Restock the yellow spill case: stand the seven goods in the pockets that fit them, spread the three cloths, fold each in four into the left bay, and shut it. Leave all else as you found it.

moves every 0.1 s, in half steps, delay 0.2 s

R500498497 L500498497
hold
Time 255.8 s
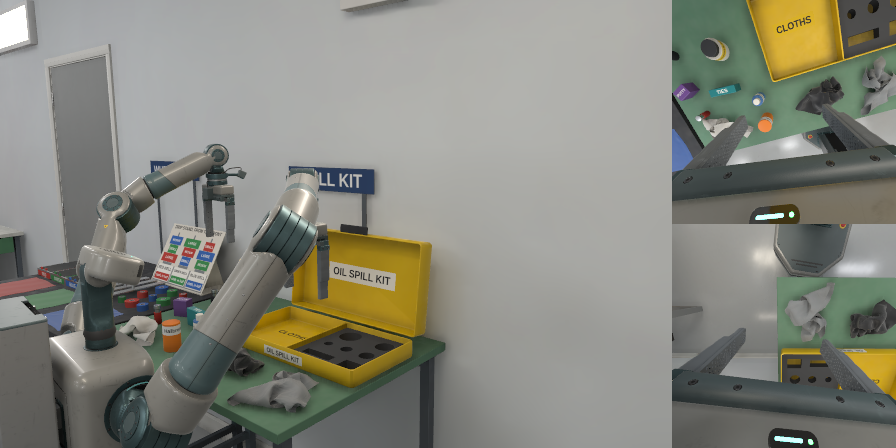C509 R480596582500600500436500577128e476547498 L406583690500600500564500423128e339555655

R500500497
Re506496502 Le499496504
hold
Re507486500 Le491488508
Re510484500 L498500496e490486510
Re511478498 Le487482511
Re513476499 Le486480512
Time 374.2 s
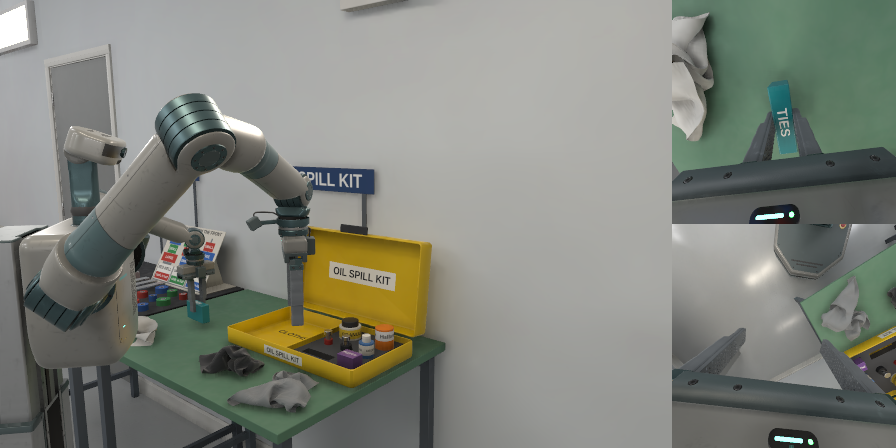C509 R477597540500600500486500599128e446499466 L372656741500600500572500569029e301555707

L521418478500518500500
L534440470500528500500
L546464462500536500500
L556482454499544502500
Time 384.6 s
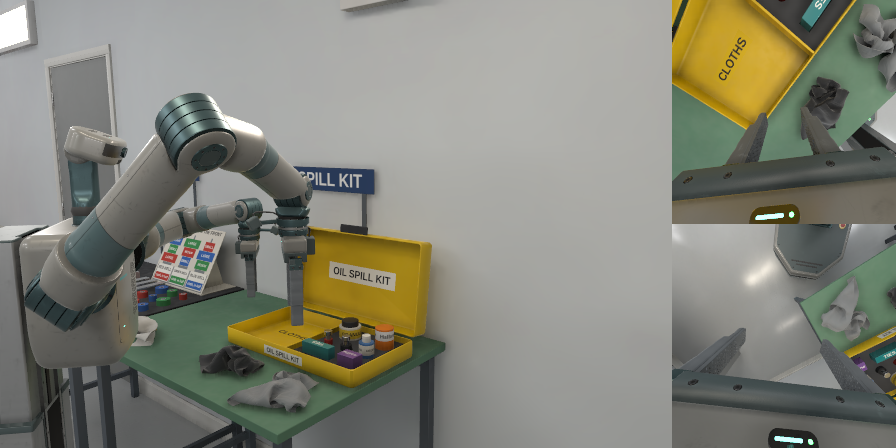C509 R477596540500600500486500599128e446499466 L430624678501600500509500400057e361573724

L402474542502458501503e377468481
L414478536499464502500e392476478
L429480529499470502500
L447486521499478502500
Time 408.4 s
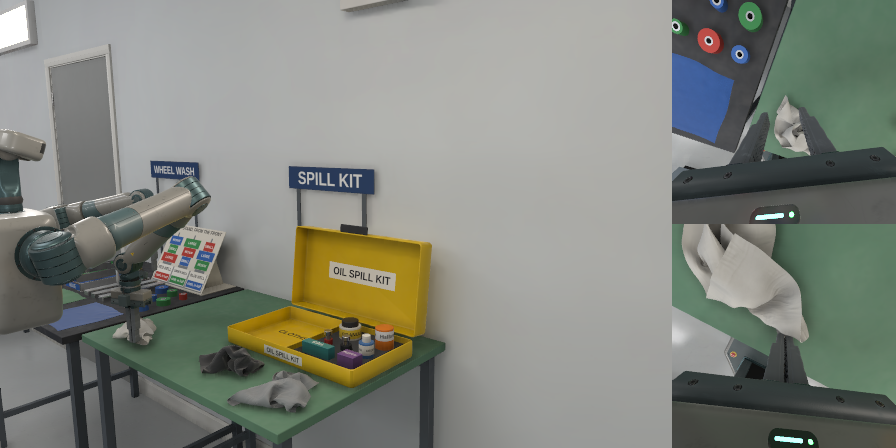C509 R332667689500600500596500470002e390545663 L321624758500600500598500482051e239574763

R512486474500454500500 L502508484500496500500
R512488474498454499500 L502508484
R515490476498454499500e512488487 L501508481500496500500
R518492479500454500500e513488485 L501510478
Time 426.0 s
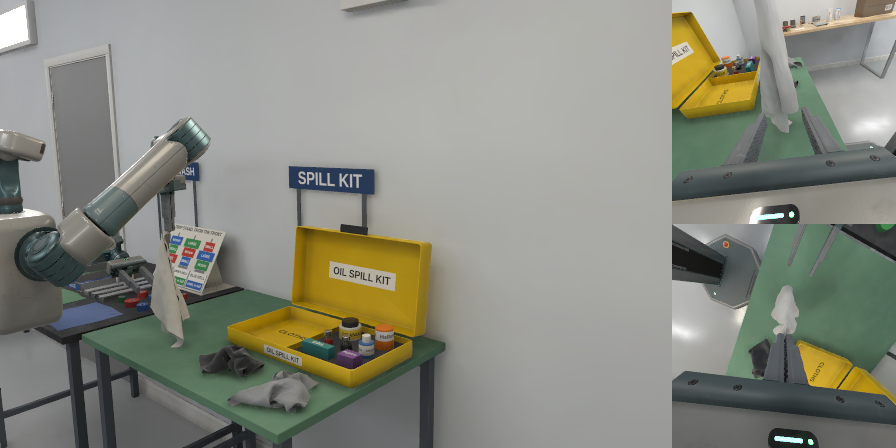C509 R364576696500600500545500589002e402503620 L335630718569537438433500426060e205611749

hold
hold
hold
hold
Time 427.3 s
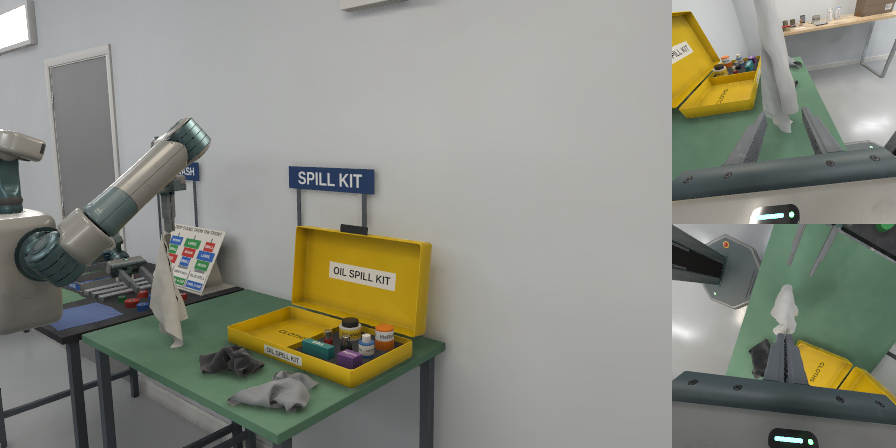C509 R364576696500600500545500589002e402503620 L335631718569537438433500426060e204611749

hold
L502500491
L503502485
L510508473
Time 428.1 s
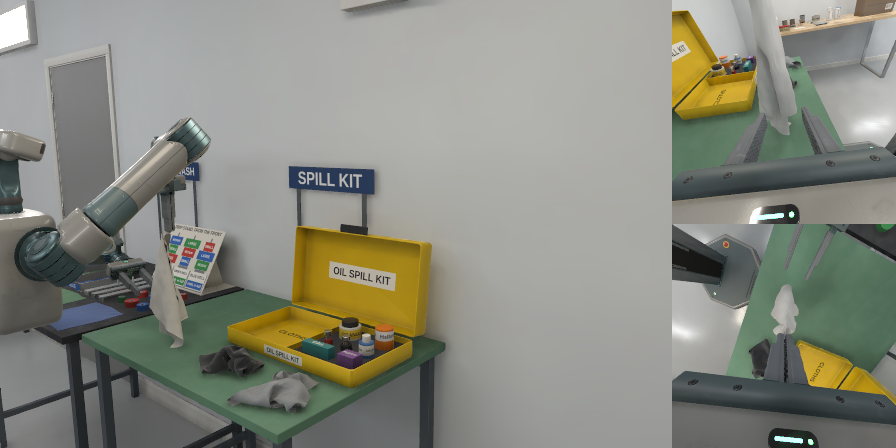C509 R364576696500600500545500589002e402503620 L337632714569537438433500426060e205612749

L523512465e525510506
L525512469
L527508470
L523508475
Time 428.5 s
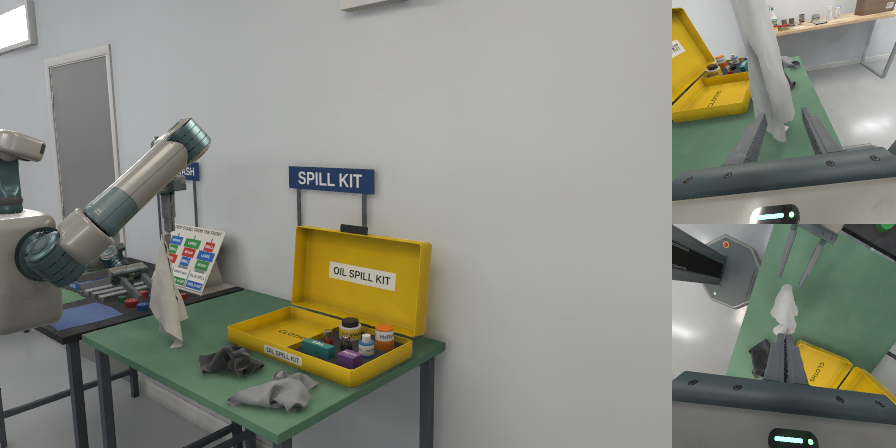C509 R364576696500600500545500589002e402503620 L340635708569537438433500426060e208615749

L519506481
L511502488
L506500492
hold
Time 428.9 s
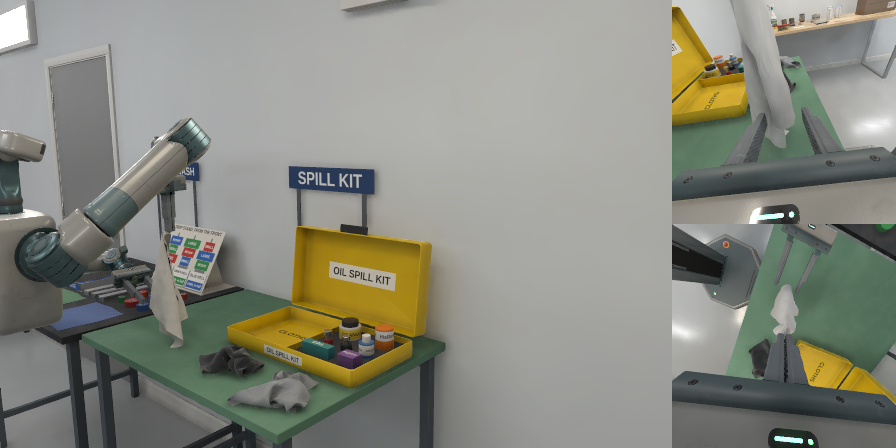C509 R364576696500600500545500589002e402503620 L344637705569537438433500426060e212616749

hold
hold
L500498497502500501495
hold
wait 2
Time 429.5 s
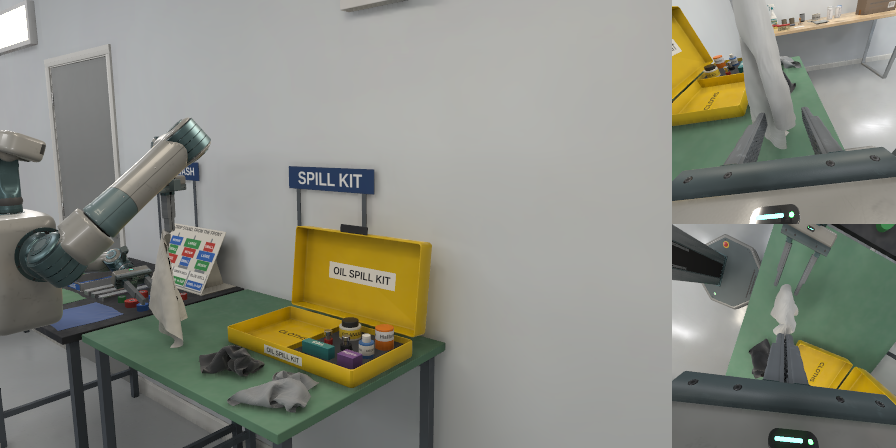C509 R364576696500600500545500589002e402503620 L344637704569537438433500426060e213617749

hold
L500498497500500500495
hold
L500498497500500500495
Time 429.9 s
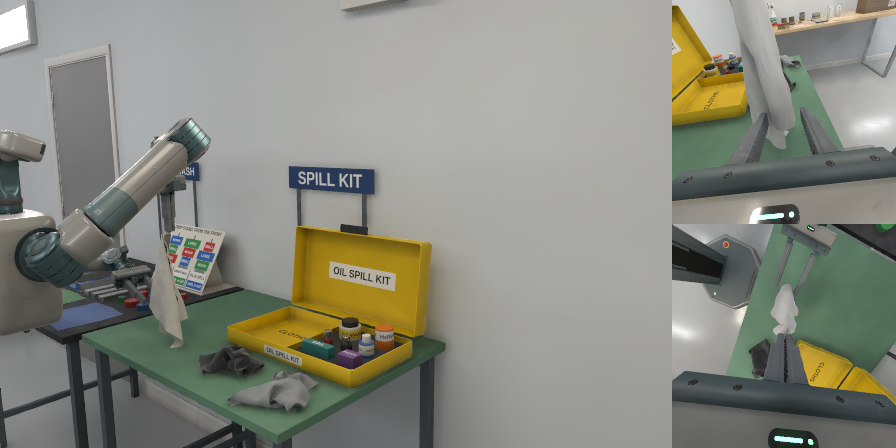C509 R364576696500600500545500589002e402503620 L344637704569538438433500426055e213616750

hold
hold
L502498497500500500495
hold
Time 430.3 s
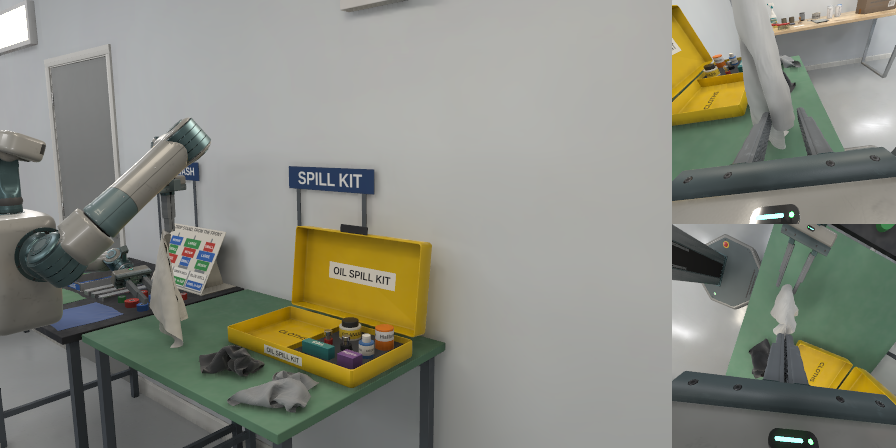C509 R364576696500600500545500589002e402503620 L344637704569538438433500426045e213616750

L501498496500500500495
L500498497
L500498497500500500495
hold
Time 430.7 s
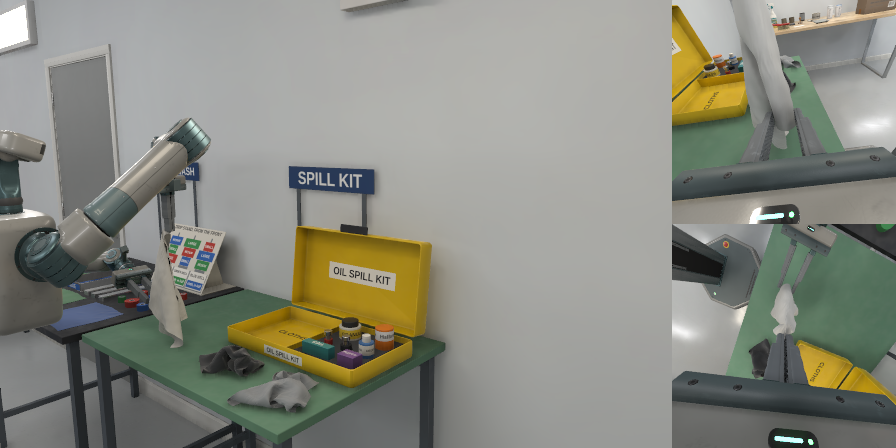C509 R364576696500600500545500589002e402503620 L344637704569538438433500426035e213616750

L500498497500500500495
hold
L500498497500500500495
hold
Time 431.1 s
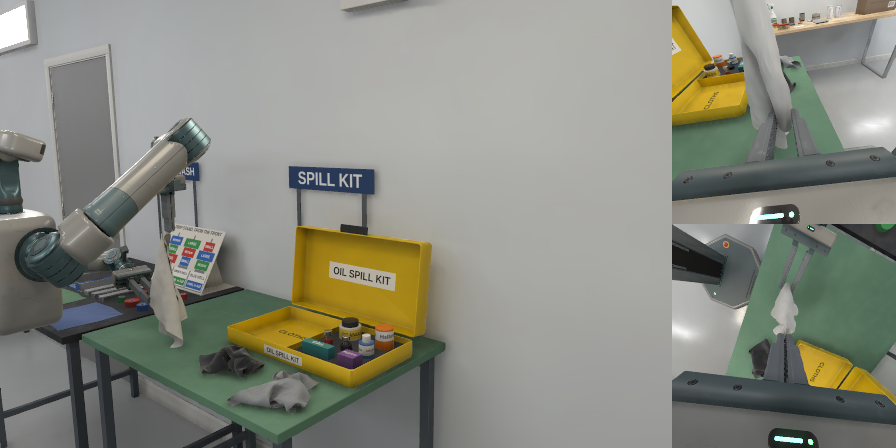C509 R364576696500600500545500589002e402503620 L344637704569538438433500426025e213616750

L500498497500500500495
hold
hold
hold
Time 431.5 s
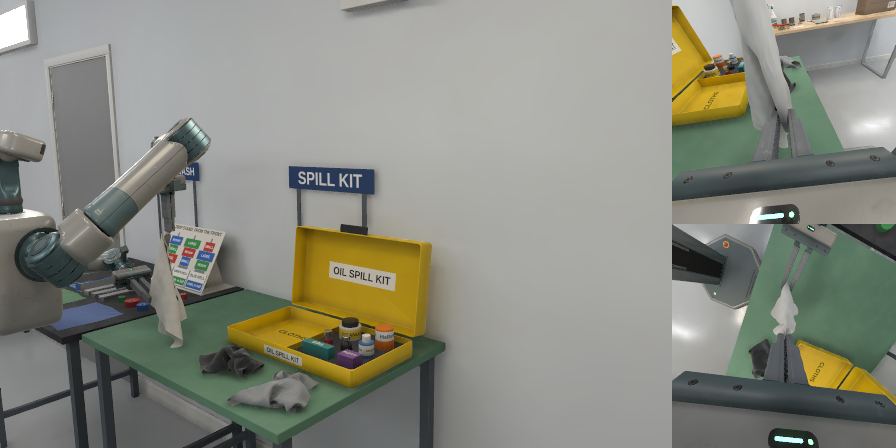C509 R364576696500600500545500589002e402503620 L344637704569537438433500426015e213616749

L501498496501500498495
hold
L500498497500500500497
hold
L501498498502500501497
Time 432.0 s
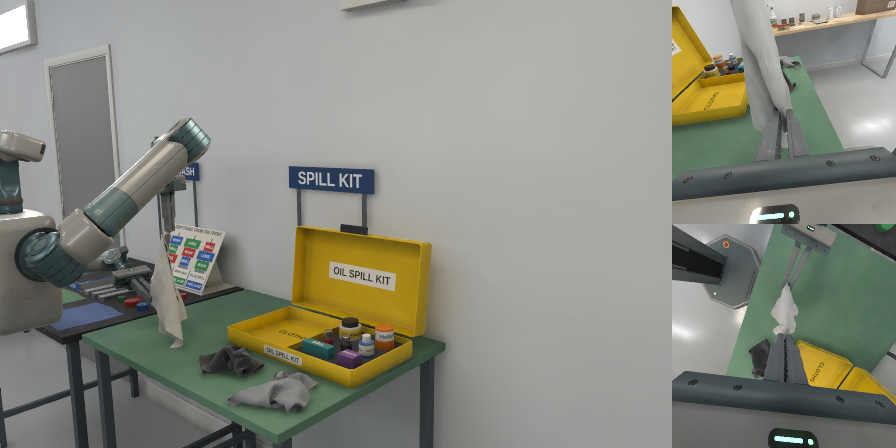C509 R364576696500600500545500589002e402503620 L344637704569537438433500426010e213617749

hold
hold
L500498497500500500500
hold
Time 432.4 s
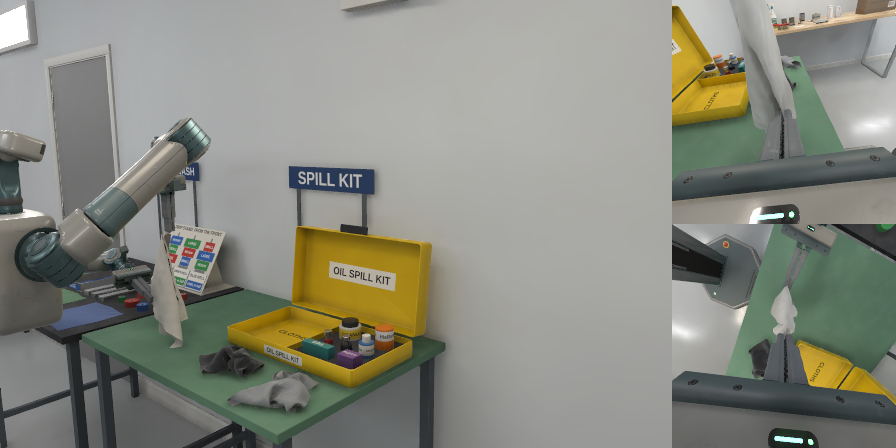C509 R364576696500600500545500589002e402503620 L344636704569538438433500426003e213616750

L500498497500500500504
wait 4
R500496493500498500500 L497496498502500501500
R500496490499496502500 L493490500504500505500
R499496482498494503500 L482482504509502512500
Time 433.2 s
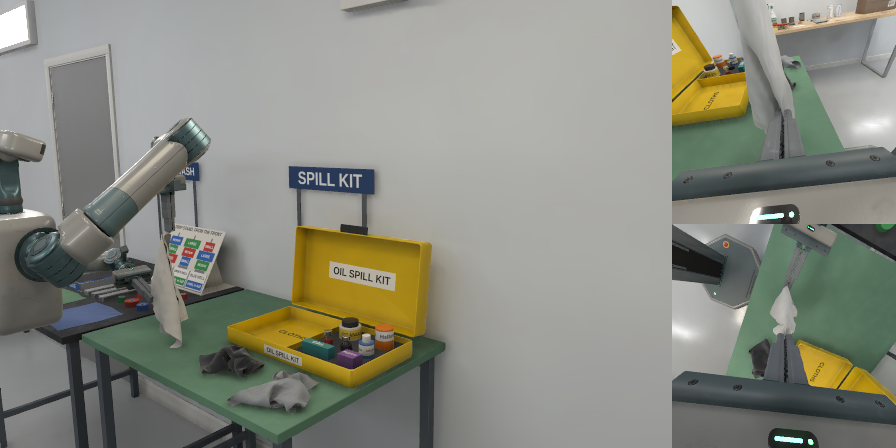C509 R364576696500600500545500589002e402503620 L344636704569538438433500426003e213616750

R498496476496490505500 L474472508511504518500
R498496469496486505500 L464462511517506525500
R498496462495484506500 L458454514519508529500
R496498458494482508500 L452448514521508533500
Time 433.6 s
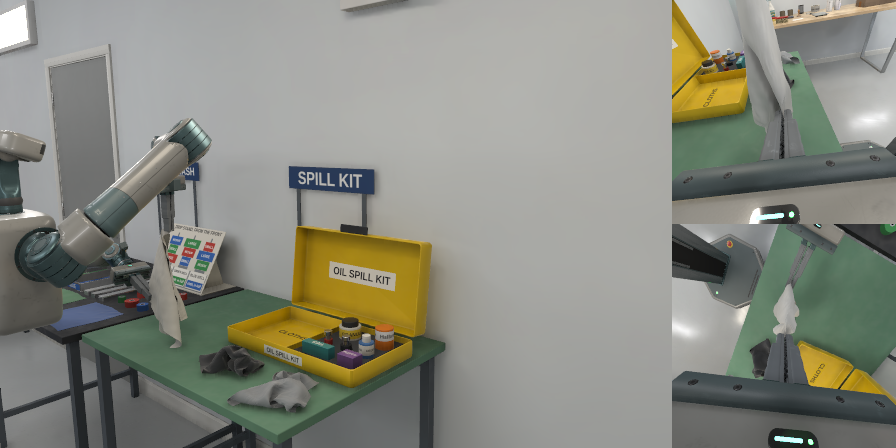C509 R364576694499600499543502590002e403503619 L342634705566543439432499426003e213612751

R493500455493482510500 L449446512522508534500
R490502456491482508500 L447446511521508535500
R489506454491482508500 L447446508518510536500
R488508456490482510500e518514493 L446448502517510537500
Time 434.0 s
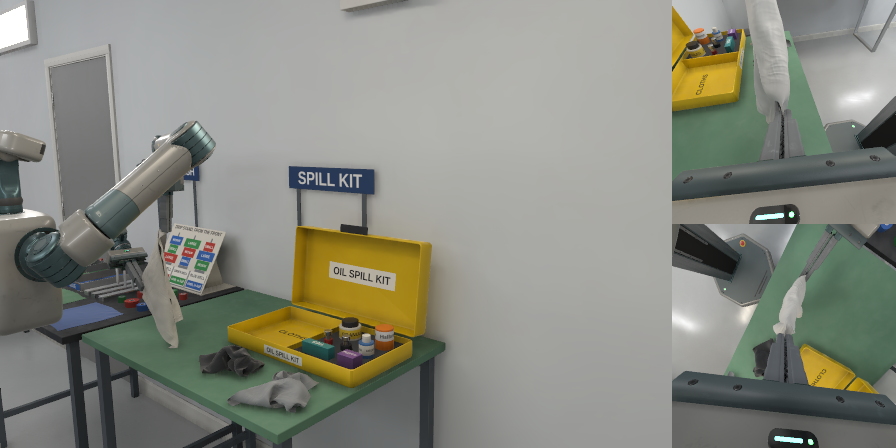C509 R363576689495600496534506594002e406505616 L335627708555560442430496429003e215601756

R486512455492482511500 L447448498517510537500
R484516454491482513500 L446448495517510537500
R482518454491484513500 L446448492517510537500
R478520452491484513500 L446450490516510539500
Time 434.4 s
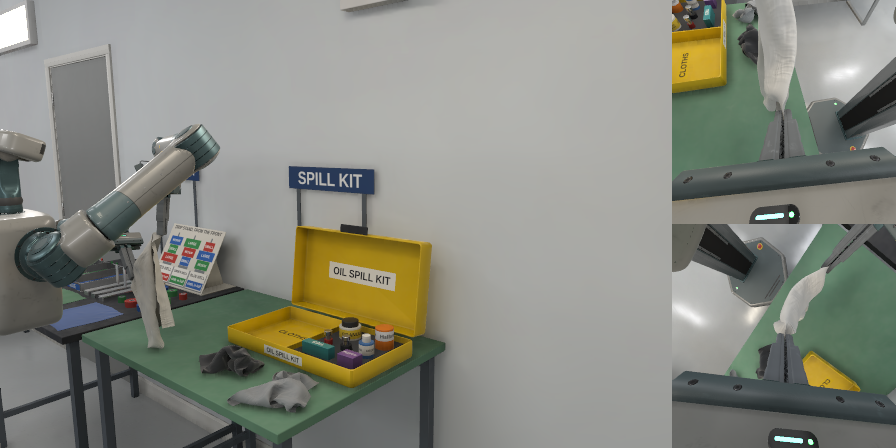C509 R361577682491599490524512596002e409507614 L326618710539576447428489431003e220590759

R474524451491484513500 L445452484516508539500
R471528449491484513500 L444454478513508539500
R465534447489484514500e519528501 L444456471513506539500e557438510
R462538444491484516500 L443460466513506539500
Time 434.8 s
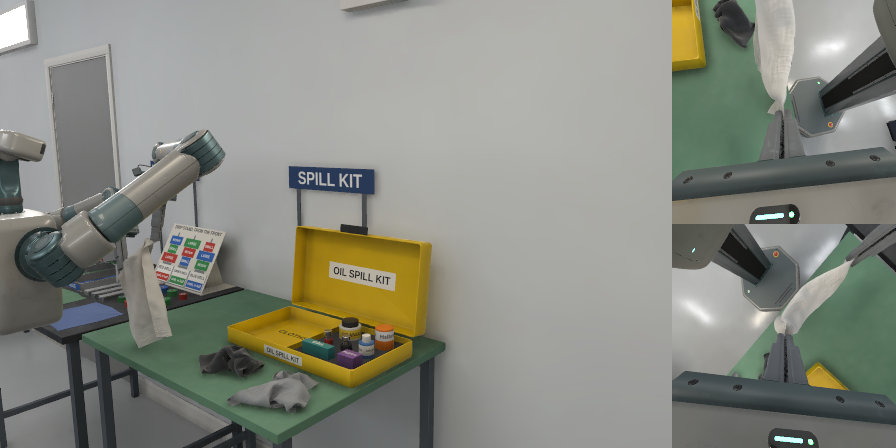C509 R358581675485598484513518597002e413511613 L317610709519587454428480433003e228581762

R457542444491484516500 L443462463512506541500
R454544441491486516500 L442464460512506541500
R454546444491486516500 L444464461510504540500
R458542449491486516500 L448468462511504536500
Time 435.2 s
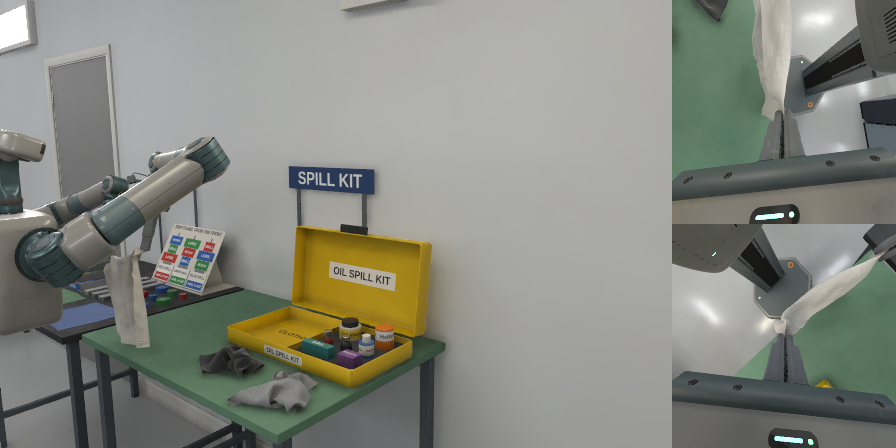C509 R352587666479595477503524597002e416516613 L308604704498592460432470433003e237571763

R463536456493488512500e513528512 L455472467509504532500
R472526464493492510500 L466478475506502522500
R481516476495494506500 L477484483504502515500
R489508484 L487490491501500508500
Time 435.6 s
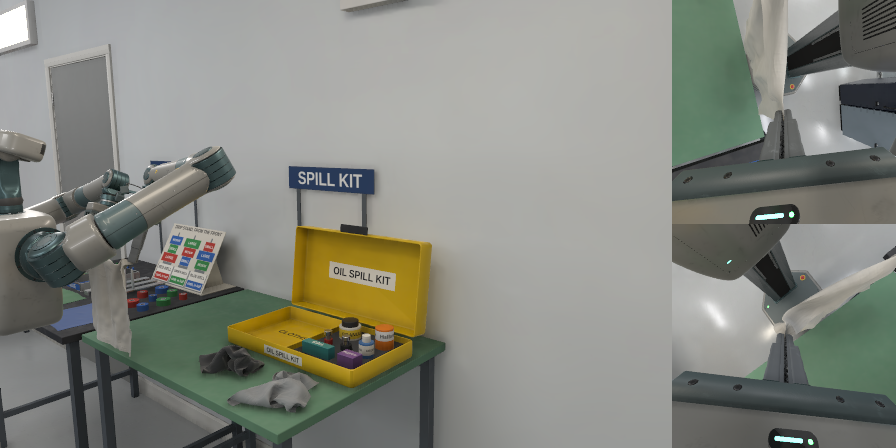C509 R345594658473592471493528596002e419521615 L299599699478592467437461433003e246563763

hold
R498500496 L498498496
hold
hold
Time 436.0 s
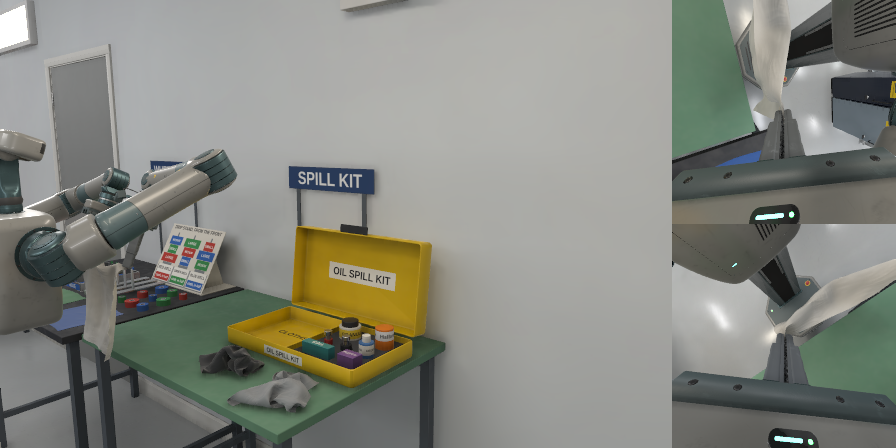C509 R342597655471590468490530595002e419523615 L296597697472591468440458432003e248561763

hold
hold
hold
hold
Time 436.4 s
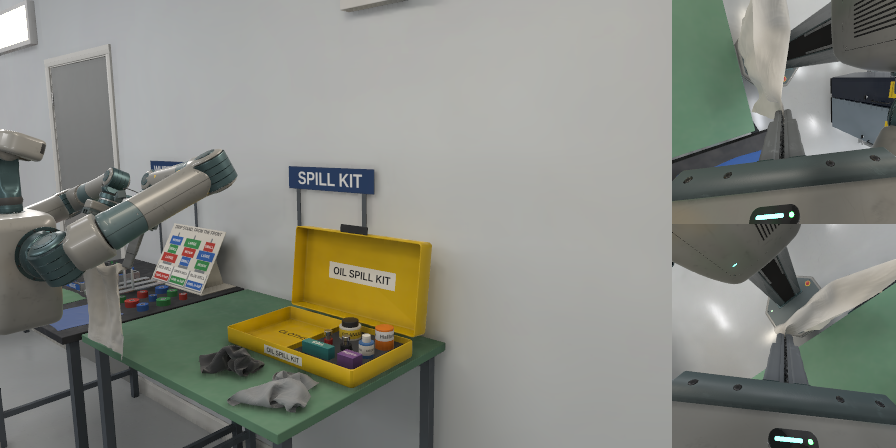C509 R342597655471590468490530595002e419523615 L296597697472591468440458432003e248561763

hold
hold
hold
hold
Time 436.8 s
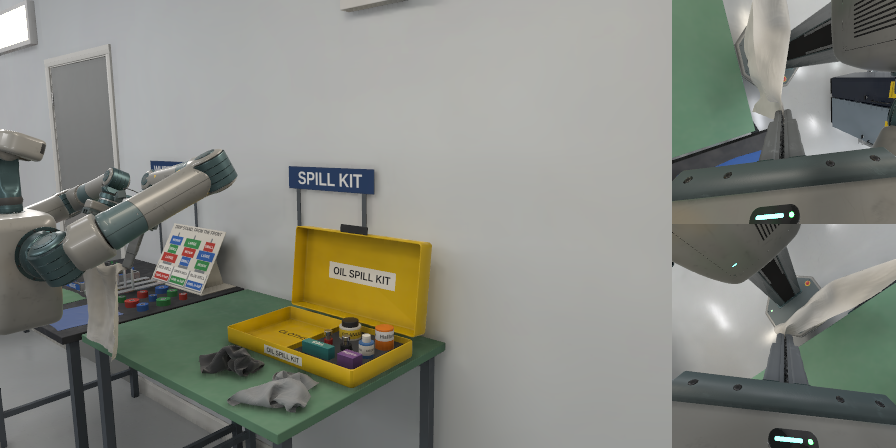C509 R342597655471590468490530595002e419523615 L296597697472591468440458432003e248561763

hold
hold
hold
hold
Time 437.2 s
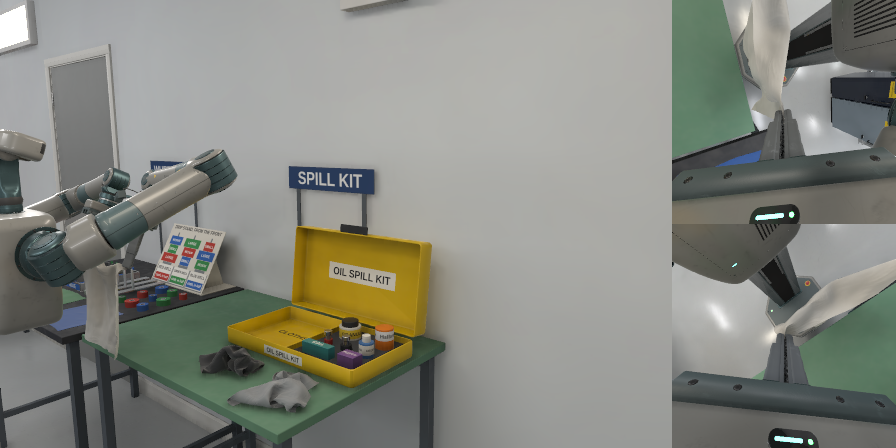C509 R342597655471590468490530595002e419523615 L296597697472591468440458432003e248561763

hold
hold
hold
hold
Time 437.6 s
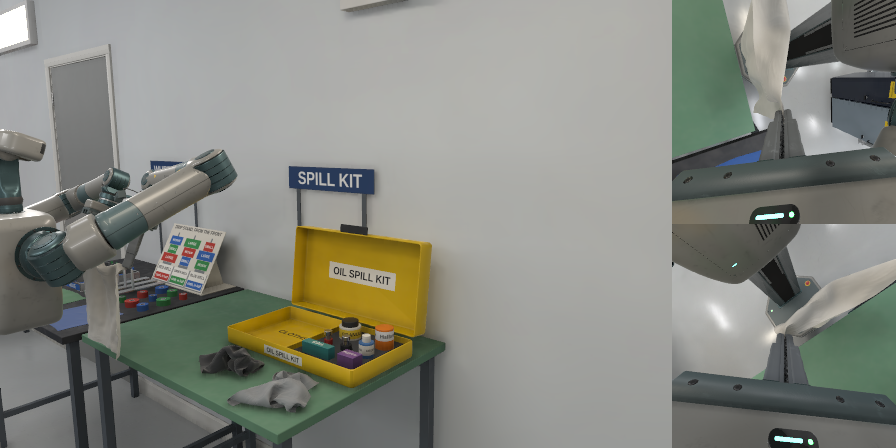C509 R342597655471590468490530595002e419523615 L296597697472591468440458432003e248561763

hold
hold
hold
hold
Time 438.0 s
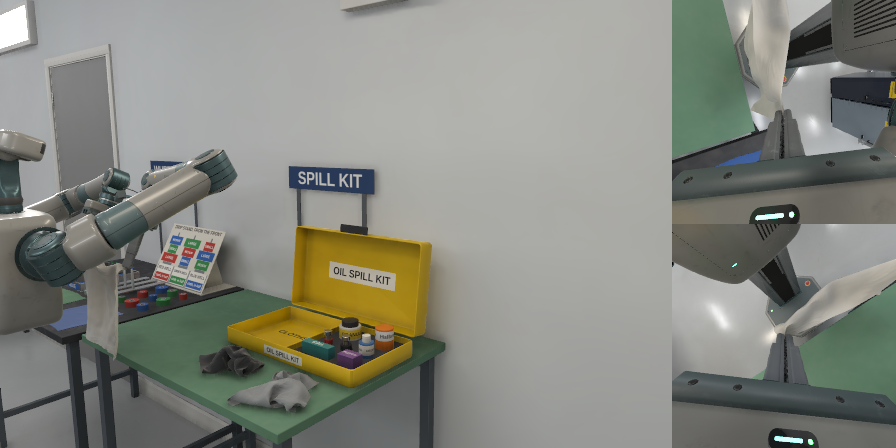C509 R342597655471590468490530595002e419523615 L296597697472591468440458432003e248561763

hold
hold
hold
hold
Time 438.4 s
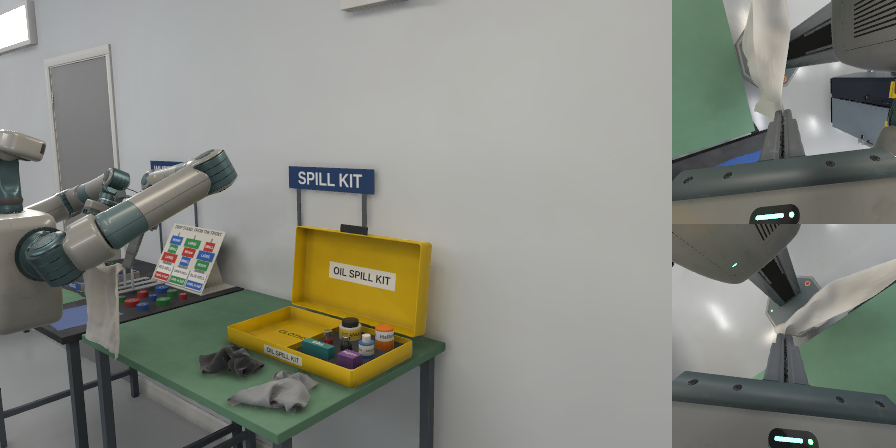C509 R342597655471590468490530595002e419523615 L296597697472591468440458432003e248561763

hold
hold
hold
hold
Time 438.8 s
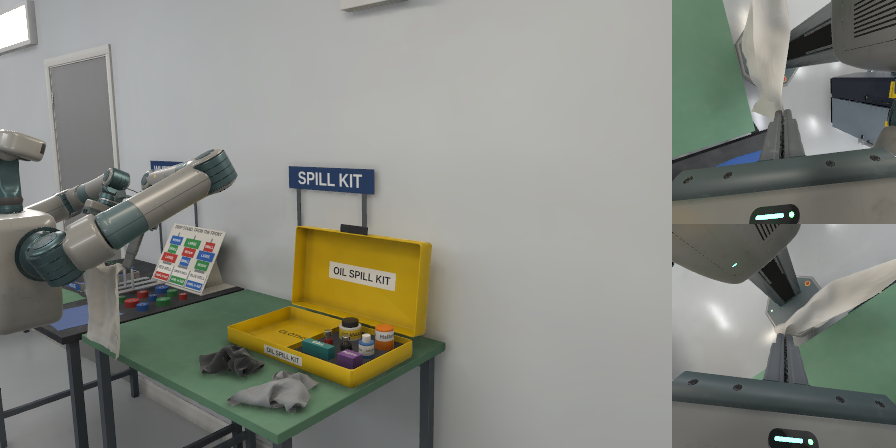C509 R342597655471590468490530595002e419523615 L296597697472591468440458432003e248561763

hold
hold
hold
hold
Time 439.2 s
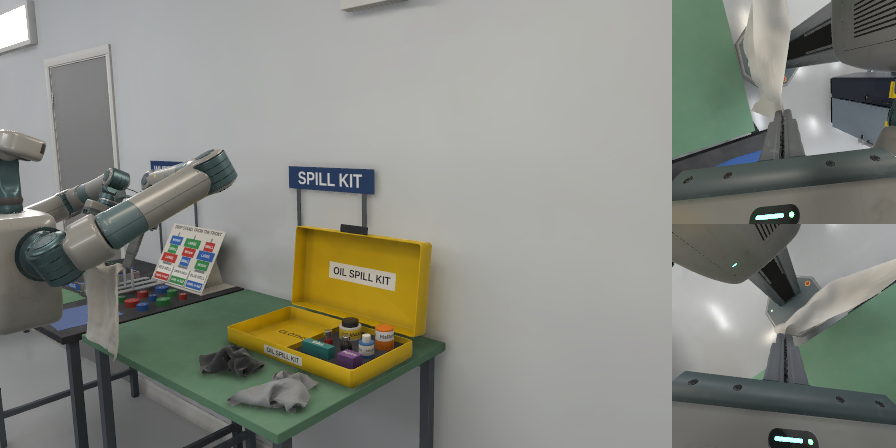C509 R342597655471590468490530595002e419523615 L296597697472591468440458432003e248561763

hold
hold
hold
R496506495 L496506495
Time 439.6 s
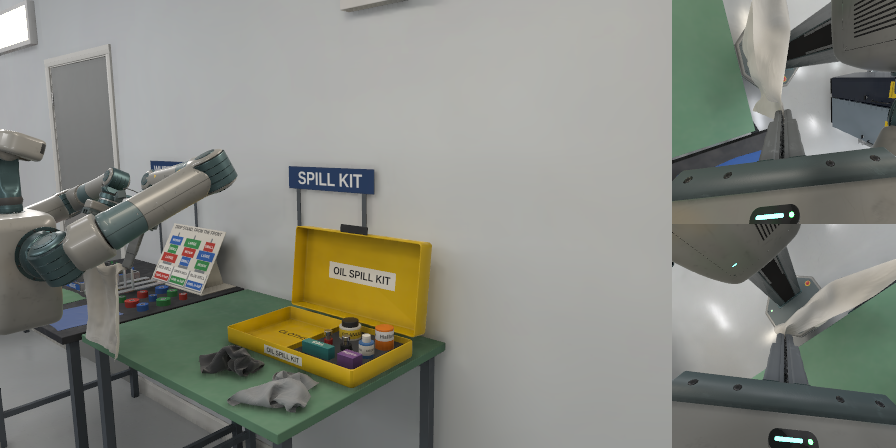C509 R342597655471590468490530595002e419523615 L296597697472591468440458432003e248561763

R493516490 L493516490
R486534482 L484534481
R481550476 L478550476
R477566471e505526516 L475564474
R477574473 L476574475
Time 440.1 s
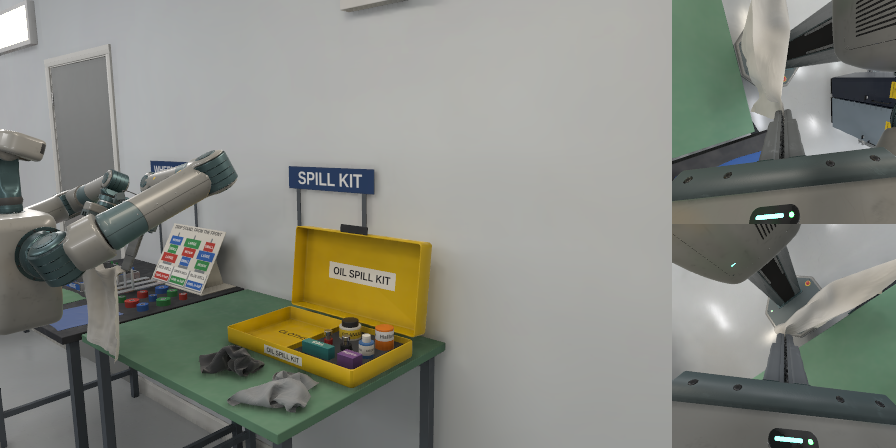C509 R341599654471590468490530595002e419524616 L295599696472591468440458432003e248562763

R481582479 L481582479499500502500
R489590484499500502500 L488588486
R496598492e512560531 L495596494498500503500
R503602500498500503500e511566533 L502600501
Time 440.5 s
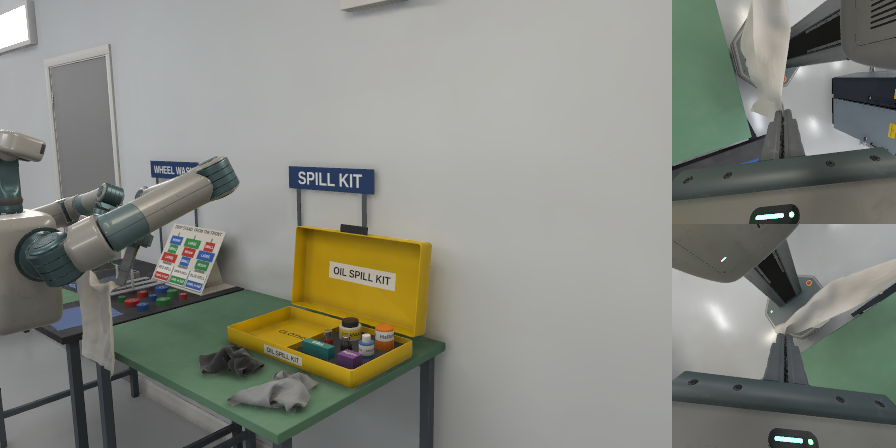C509 R338611651472590468490530595002e420528619 L292611692471590468440457432003e246569763

R508602506498500503500e509568532 L507604508496500502500
R510602510 L512602511
R517598517499500502500 L517598517
R522594524 L522592524500500500500
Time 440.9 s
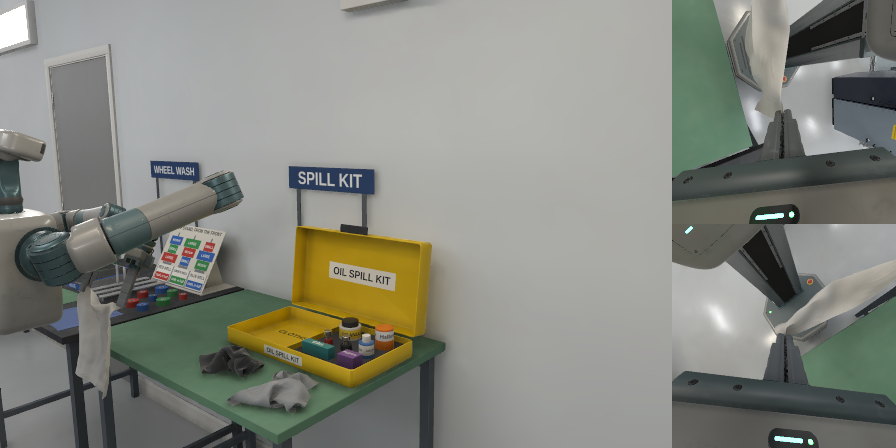C509 R338627650470589467489532594002e422539625 L291627692470589467441455433003e244581763

R532586534 L530586534
R539580541e504556515 L536582542
R546574549504500498500 L545574550504500498500e511528496
R550570557505500496500 L552568558505500496500
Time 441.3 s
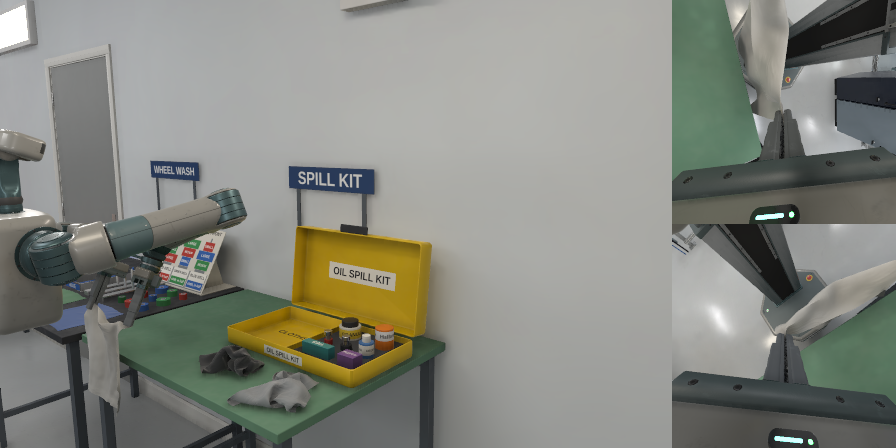C509 R341643654469589466489533594002e423551629 L295643696469589465441454434003e243591762

R557564562506500495500 L557562562506500495500
R560558567506500495500 L559558565508500493500
R562550568508500493500 L562550568508500493500
R563542569509500492500e493524517 L563542569509500492500
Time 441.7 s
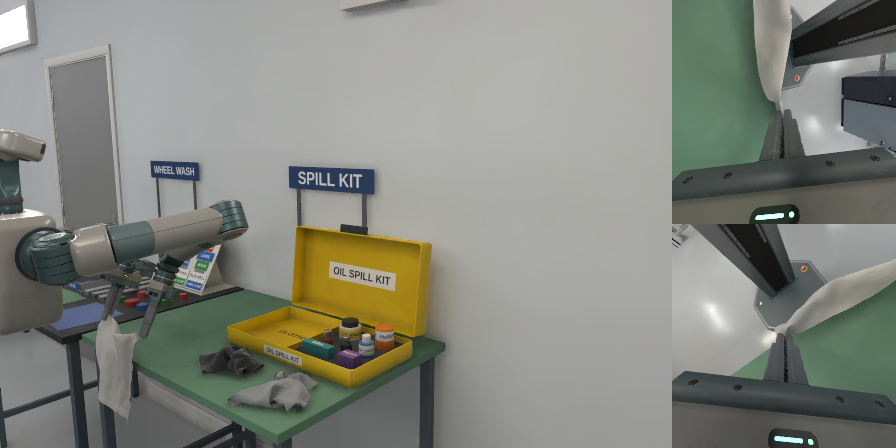C509 R349655663470589467490531594002e423559631 L303655705470589466440455433003e245596761

R563534569510500490500e490510517 L562532571512500491500
R563526569513500489500 L562526571513500489500
R565520570514500488500 L564518572514500488500
R565512573514500488500 L565512573515500486500
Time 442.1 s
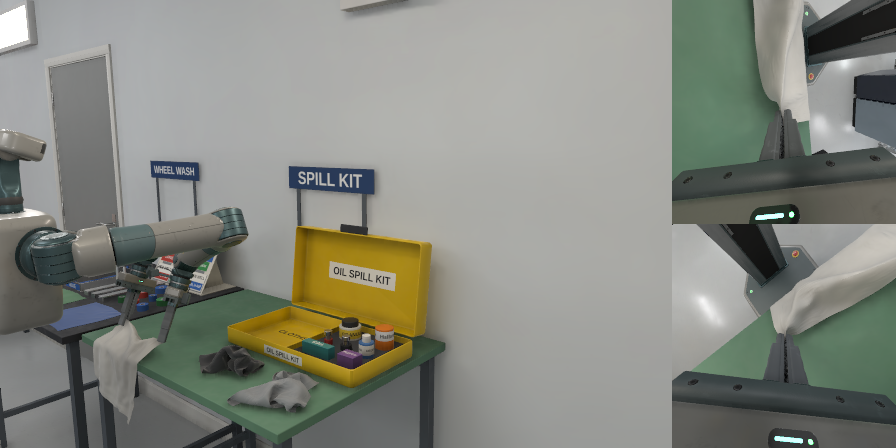C509 R360663675473592470491528596002e423563633 L313663716473591470439460432003e250598760

R565510573514498488500 L568510573515500486500
R565510573515498486500 L567510574515500486500e534490498
R567510574515500486500 L567508574517500487500e537488497
R567508574515500486500 L566508576517500487500e537488497
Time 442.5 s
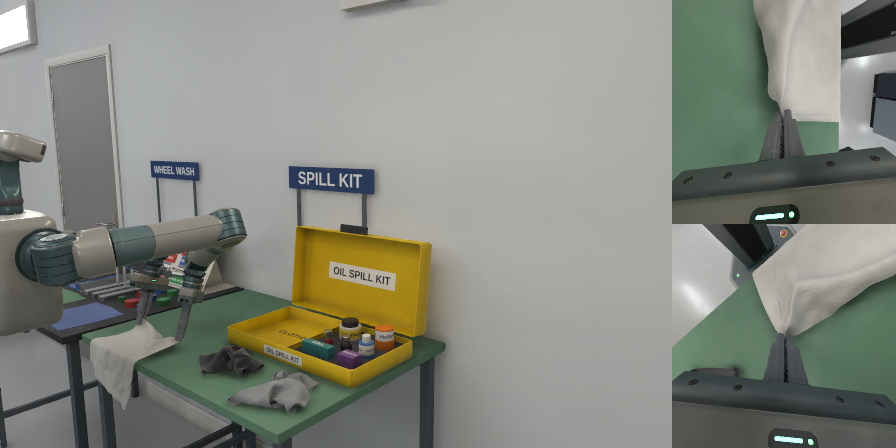C509 R371666687479595477492522597002e421564635 L324666728479595477436469429003e254598760

R567508574515500486500 L567506574517500487500
R567506574515500486500 L567506574515500486500
R565508573517500487500 L565508573515500486500
R562508568517500487500e485508521 L562508568515500486500
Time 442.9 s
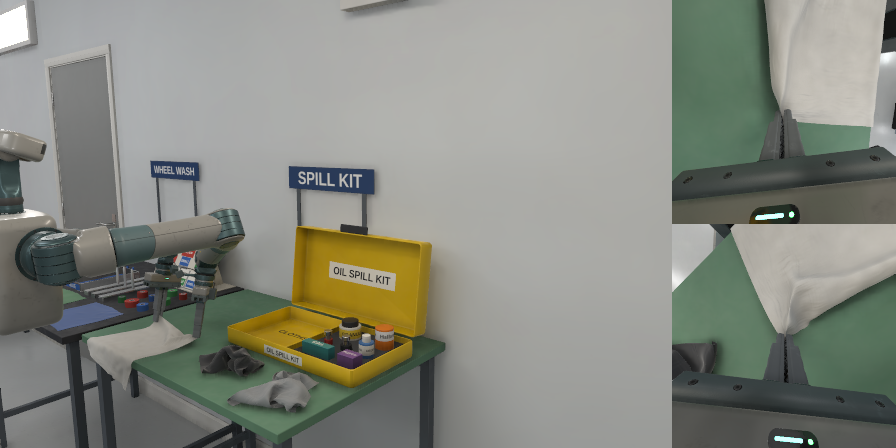C509 R382668699486598484494515599002e419565638 L335668741486598484435479427003e260596759

R553510556514500488500 L552510558514500488500
R543510546513500489500 L543510546513500489500
R533512537512500491500 L533512537513500489500
R527514530512500491500 L529512531512500491500
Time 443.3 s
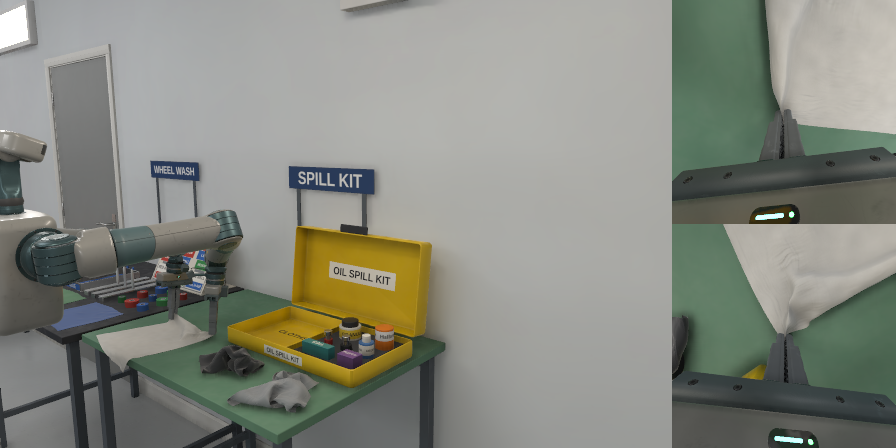C509 R392670711493599492494507600002e417566641 L346670753492599492434489426003e266596758

R525514526510500490500 L524514525512500491500
R520512520509500492500 L520512520508500493500
R512508514 L512508511506500495500
hold
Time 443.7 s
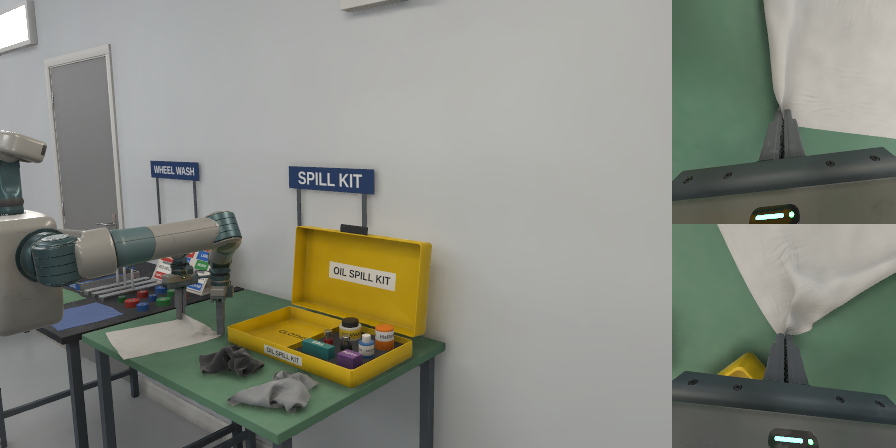C509 R397672717498600498495502600002e416567643 L351672759497600498433496426003e268597758

R502500501
hold
L498504499
hold
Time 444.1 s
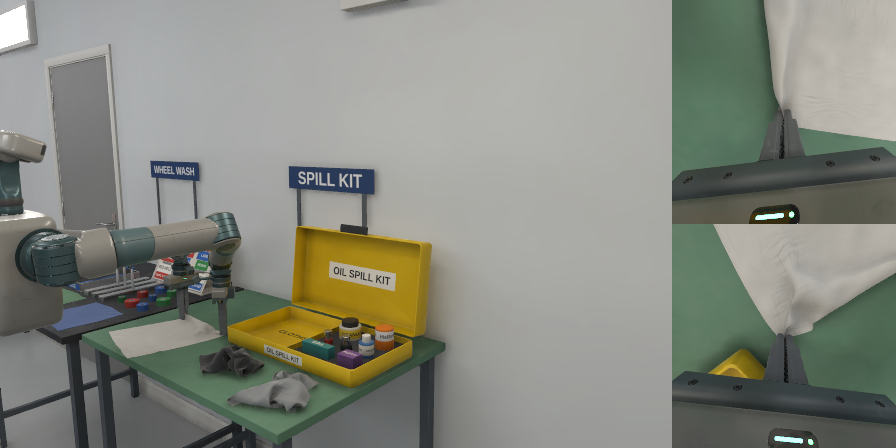C509 R399673719500600500495500600002e415568644 L353673760500600500433500426003e268597758

R502498501 L500504500
R506496505 L502502504
R512496511 L507502508
R517494517 L511502513
R521494523 L512502514
R521496525 L514502515e519494494
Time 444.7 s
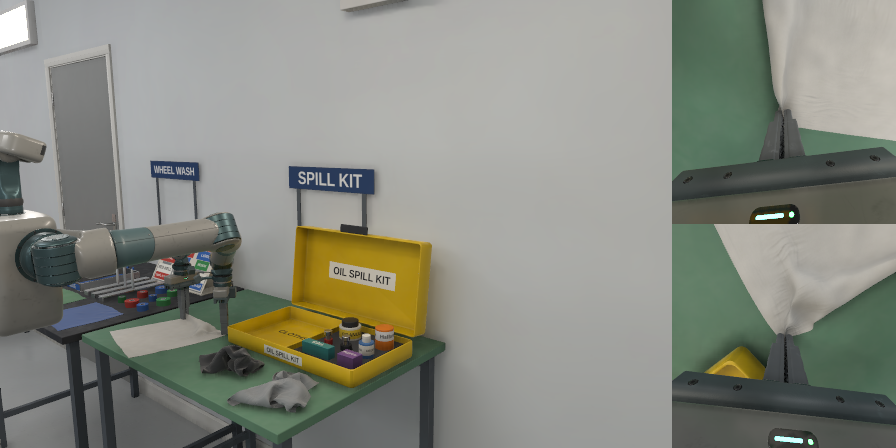C509 R400673720500600500495500600002e415568644 L353673761500600500433500426003e268597758

R519500524 L514504515
R517504520 L512506511
R515506516 L508510509
R511506516 L507512508
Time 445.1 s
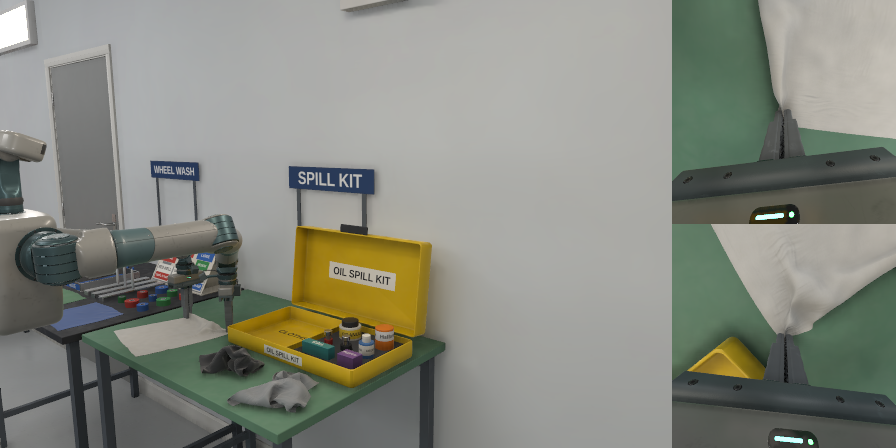C509 R404673724500600500495500600002e413570646 L356673764500600500433500426003e271596757

R507504510
L502510501
L500510500
hold
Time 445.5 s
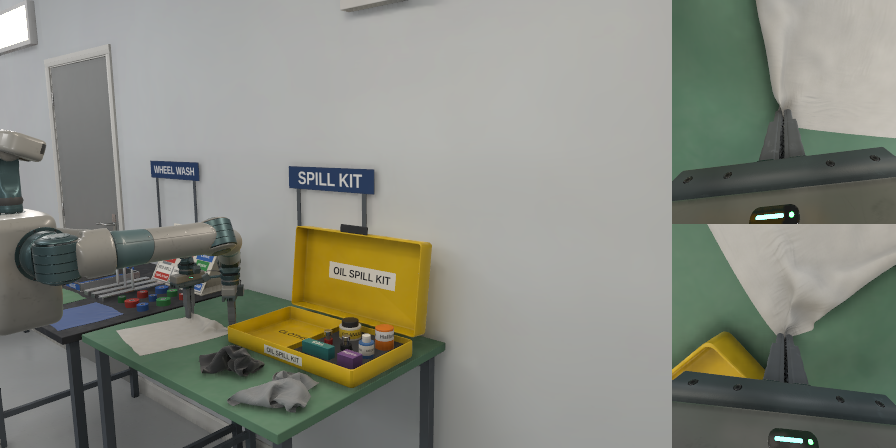C509 R406674727500600500495500600002e412572648 L357673765500600500433500426003e273596756

hold
hold
R500500500500500500513 L498510499500500500512
hold
hold
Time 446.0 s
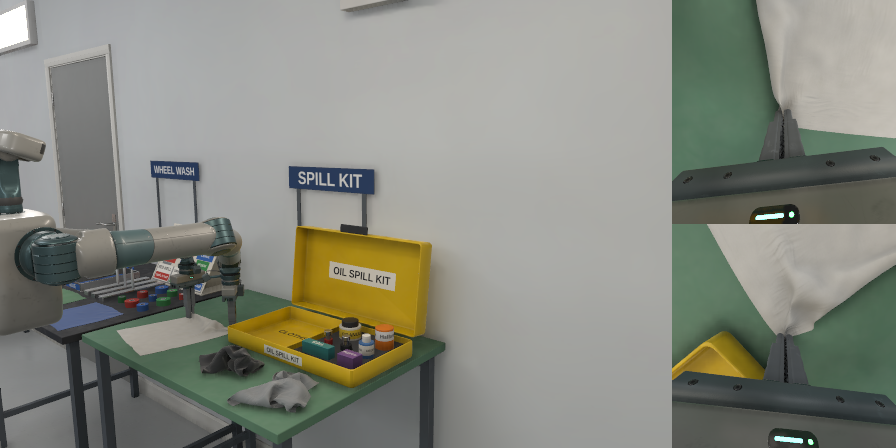C509 R406674727500600500495500600002e412572648 L357673766500600500433500426003e273596756

hold
R500500497500500500507 L498506496500500500513
hold
hold
